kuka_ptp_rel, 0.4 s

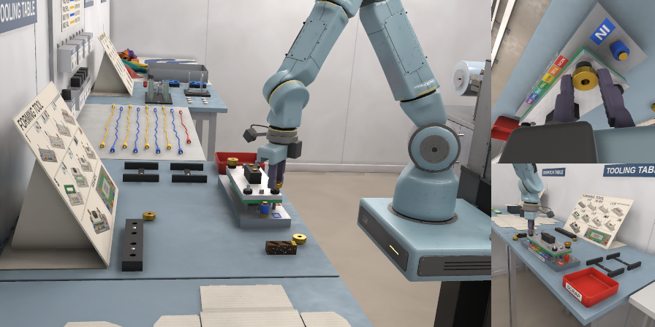R joints 24 25 37 128 -36 40 -120, 440 41 91, 0 0 -100, 62 79 0, 26. Torso joints 510. Base. Camera 747 1255 480, -18 -94 -27, -98 17 7

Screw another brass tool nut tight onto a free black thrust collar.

PTP_REL {A1 -10.85, A2 -2.29, A3 -11.84, A4 0.66, A5 9.21, A6 -2.61, A7 41.99}
GRIP(0.0)
